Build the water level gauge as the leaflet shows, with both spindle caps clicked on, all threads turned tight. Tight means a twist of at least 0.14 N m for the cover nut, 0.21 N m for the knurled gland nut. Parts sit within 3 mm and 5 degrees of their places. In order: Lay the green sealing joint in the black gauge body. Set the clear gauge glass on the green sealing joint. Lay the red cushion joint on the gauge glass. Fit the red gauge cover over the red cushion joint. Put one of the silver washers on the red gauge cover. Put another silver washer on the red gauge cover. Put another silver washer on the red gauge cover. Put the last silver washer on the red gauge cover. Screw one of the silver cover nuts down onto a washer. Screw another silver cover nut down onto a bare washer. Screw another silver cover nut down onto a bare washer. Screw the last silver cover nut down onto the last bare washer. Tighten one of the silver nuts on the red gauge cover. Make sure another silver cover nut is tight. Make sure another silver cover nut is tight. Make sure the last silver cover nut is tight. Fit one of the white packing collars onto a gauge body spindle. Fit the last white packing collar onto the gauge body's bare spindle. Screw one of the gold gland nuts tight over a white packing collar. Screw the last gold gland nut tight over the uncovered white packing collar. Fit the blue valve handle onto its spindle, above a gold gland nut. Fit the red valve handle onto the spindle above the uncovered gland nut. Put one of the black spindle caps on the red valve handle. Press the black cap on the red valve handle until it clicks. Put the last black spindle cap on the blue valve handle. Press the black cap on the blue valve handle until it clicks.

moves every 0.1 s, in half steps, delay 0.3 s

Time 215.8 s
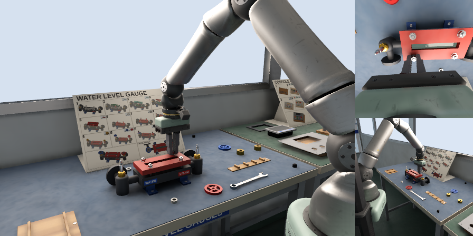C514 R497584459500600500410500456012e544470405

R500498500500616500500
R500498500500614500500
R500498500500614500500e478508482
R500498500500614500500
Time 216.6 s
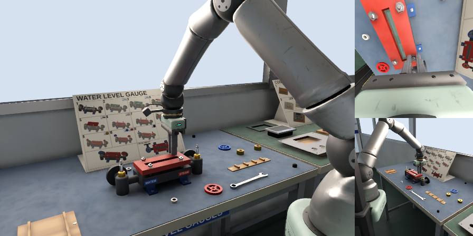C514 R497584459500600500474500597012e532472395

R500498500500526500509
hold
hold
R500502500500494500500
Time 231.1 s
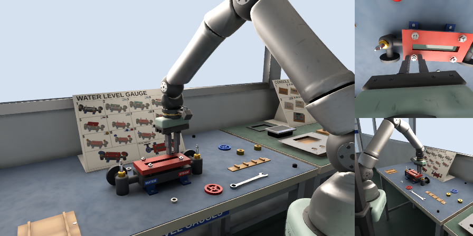C514 R497584459500600500429500430021e547470407

R500500500500386498500
R500500500500384498500
R500500500500386500500
R500500500500386500500
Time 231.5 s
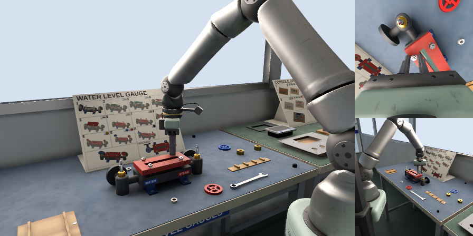C514 R497584459500600500509500400021e552470413

R500502500500386500500
R500502500498398500500
R500500500498412500500
R500500500500430500500e522510520
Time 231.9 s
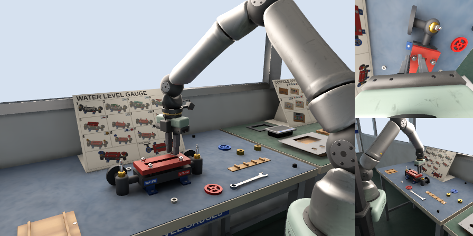C514 R497584459500600500582500443021e557472418

R500500498500448500479
R500500500500474502500
R500500500500492502500
hold
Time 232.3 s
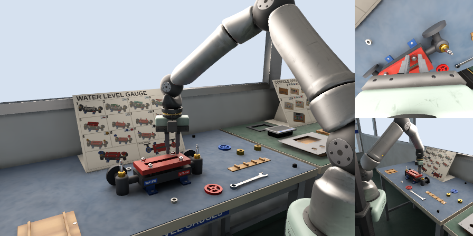C514 R497584459500600500600500508021e562475423

hold
hold
R500514500
R500526500500506500500
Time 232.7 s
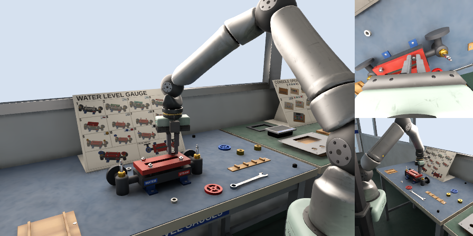C514 R497584459500600500598500521012e564475424

R500530500500534500500
R500528500498566498500
R500528500498590498500
R500528500500606500500
R500528500500612500500
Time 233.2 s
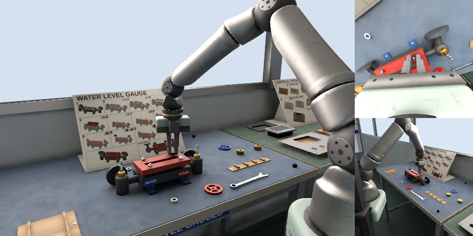C514 R497585459499600501600501510012e562475423

R500528500500614500500
R500528500500614500500
R500528500500612500500
R498528500500612500500
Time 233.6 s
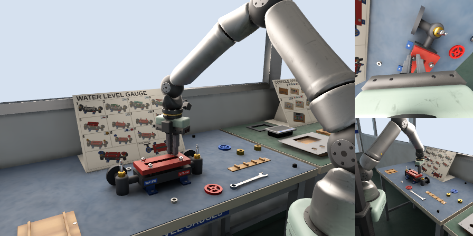C514 R497585459500600500580500439012e557473418

R498528500500614500500
R498528500500614500500
R498528500500612500500
R498528500500614500500e471508489
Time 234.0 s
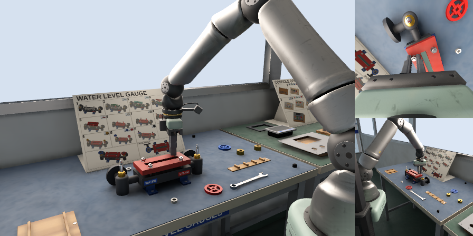C514 R497585459500600500507500400012e551471412

R498528500500614500500
R500528500500614500500
R500528500500610500500
R500528500500600500500
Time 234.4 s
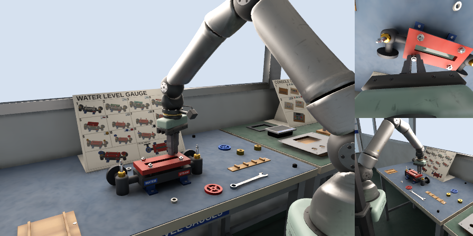C514 R497585459500600500429500429012e545470407

R500528500500588500500
R500528500498568500500
R500528500498550500500
R500528500500540500500
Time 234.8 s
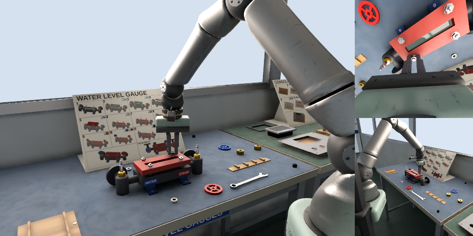C514 R497585459500600500400500502012e540470402

R500528500500538498500
R500528500500540498500
R500528500500540500500
R500528500500540500500
